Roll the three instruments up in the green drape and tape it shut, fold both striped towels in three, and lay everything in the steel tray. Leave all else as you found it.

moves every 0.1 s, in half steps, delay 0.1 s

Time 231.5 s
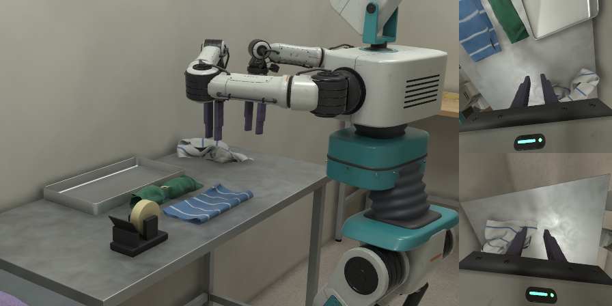C516 R523632765498600498562500421044e598573778 L491627728502600503429500570028e485571652

R493564496
R494568497500498500500
R496564496
R497554497
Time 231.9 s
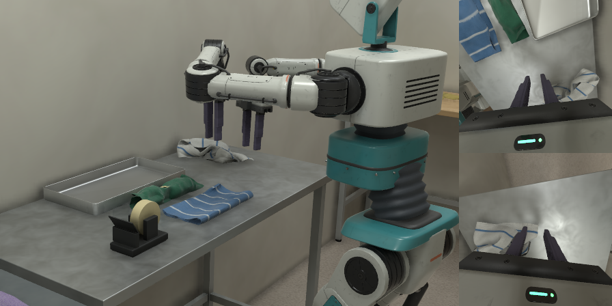C516 R522646764498600498563499422044e597579777 L491627728502600503429500570028e485571652

R500544500
R500530500
R500518500
R500510500
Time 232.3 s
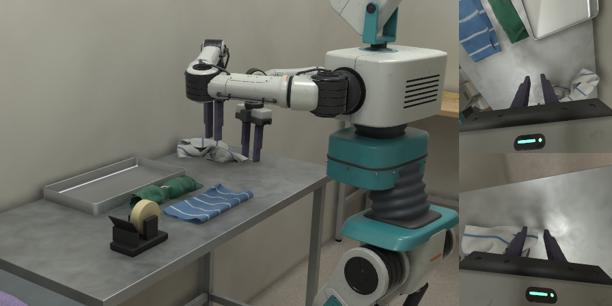C516 R521655764498600498563500422044e597584776 L491627728502600503429500570028e485571652

R500506500
hold
R500502500
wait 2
R499502501500498500497
R497502503
